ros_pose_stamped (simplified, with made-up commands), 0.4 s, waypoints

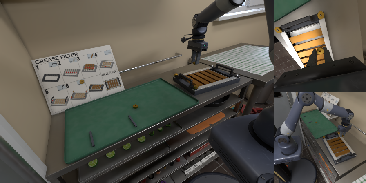R 583 -10 121, -1 0 -100, 99 16 -1, 23. Base. Camera -127 449 417, 85 -9 -52, -17 -98 -10
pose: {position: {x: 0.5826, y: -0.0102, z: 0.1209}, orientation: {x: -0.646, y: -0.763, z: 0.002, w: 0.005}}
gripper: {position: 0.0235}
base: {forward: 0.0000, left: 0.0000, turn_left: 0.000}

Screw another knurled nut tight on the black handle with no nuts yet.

pose: {position: {x: 0.6229, y: -0.1266, z: 0.1177}, orientation: {x: -0.443, y: -0.897, z: 0.000, w: 0.004}}
gripper: {position: 0.0124}
base: {forward: 0.0000, left: -0.0001, turn_left: 0.000}
